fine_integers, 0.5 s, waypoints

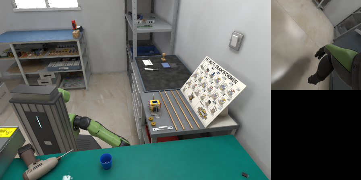R 271 -412 72, 4 -22 -98, 96 27 -2, 76, tips 14 1 124, 24 92 126, 6 93 125, -10 40 66. Base. Camera -861 -653 1519, 84 8 -54, 9 -100 -1
27147,-41192,7240,17865,23681,-2185,7620,1446,131,12414,2372,9241,12579,579,9262,12542,-967,3998,6588,0,0,0

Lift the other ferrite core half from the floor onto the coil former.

17220,-47820,4486,23213,23720,3847,7622,1406,110,12413,2328,9292,12577,583,9329,12541,-965,3936,6597,1,1,5
